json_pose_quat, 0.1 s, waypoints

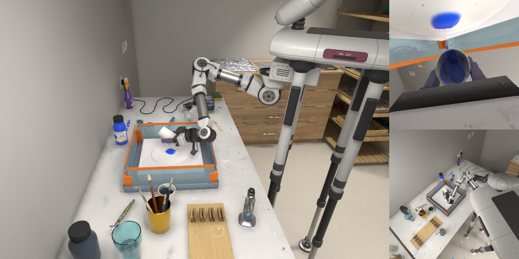R 640 330 142, 95 4 -32, -6 100 -5, 57. Base. Camera 40 1225 797, 39 -78 -50, -89 -45 1
{"arm": {"position": [0.640, 0.330, 0.142], "rotation": [0.585, -0.038, 0.810, -0.002], "gripper": 0.057}, "base": [0.000, 0.000, 0.000]}

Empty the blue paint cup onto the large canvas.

{"arm": {"gripper": 0.055}, "base": [0.000, 0.000, -0.001]}
